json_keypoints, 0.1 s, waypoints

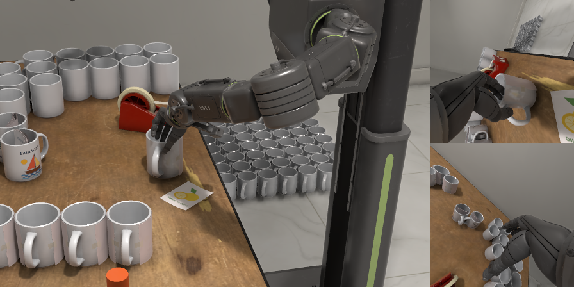R 535 -193 1152, 0 0 -100, 100 0 0, 81, tips 13 -10 103, 18 89 104, 3 90 105, -11 90 102, -24 88 86. L 413 74 891, 38 -18 -91, 25 97 -8, 25, tips 12 -19 104, 18 -57 106, 4 -57 106, -10 -57 102, -23 -41 91. Camera 629 1444 1654, -20 -85 -48, -98 22 2
{"right": {"points": [535.5, -193.2, 1272.2, 484.9, -193.1, 1152.3, 585.5, -193.2, 1152.1], "thumb": [12.5, -10.3, 103.3], "index": [17.8, 89.0, 104.3], "middle": [3.3, 89.6, 105.3], "ring": [-10.6, 89.9, 102.2], "little": [-23.7, 87.8, 85.8]}, "left": {"points": [367.5, 95.0, 1000.2, 418.9, 95.6, 889.4, 407.7, 52.3, 893.1], "thumb": [12.4, -19.3, 104.4], "index": [17.7, -56.8, 105.7], "middle": [3.8, -56.8, 105.6], "ring": [-10.4, -56.9, 102.3], "little": [-23.0, -41.3, 91.5]}}

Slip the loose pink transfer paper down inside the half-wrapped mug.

{"right": {"points": [534.7, -192.8, 1272.6, 484.3, -192.9, 1152.6, 584.9, -193.0, 1152.6]}, "left": {"points": [361.5, 98.2, 1039.0, 412.9, 99.4, 928.3, 401.7, 56.1, 931.8], "thumb": [12.7, -19.1, 104.0], "index": [17.7, -56.7, 105.8], "middle": [4.2, -56.8, 105.7], "ring": [-10.8, -57.6, 102.2], "little": [-22.8, -41.3, 91.5]}}
